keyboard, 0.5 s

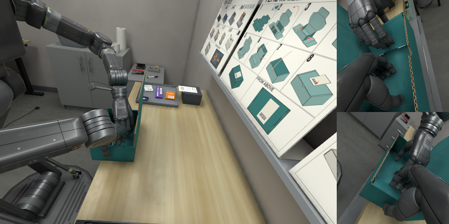R -149 438 394, 0 100 6, -5 -6 100, 40, tips 15 20 124, 21 75 125, 4 76 125, -12 73 122, -27 75 109. L -151 465 525, 0 100 -1, -39 1 92, 50, tips 15 -14 125, 21 -79 126, 4 -80 125, -12 -79 122, -27 -82 109. Base. Camera 1303, 7 55 83, 99 -13 0

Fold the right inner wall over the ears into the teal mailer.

R> f16 s2 x22 thumb 1 6 0 index 0 -5 -1 middle 0 -4 0 ring 0 -2 0 little 0 -5 0 L> x15 thumb 0 0 -1 index -1 -1 -1
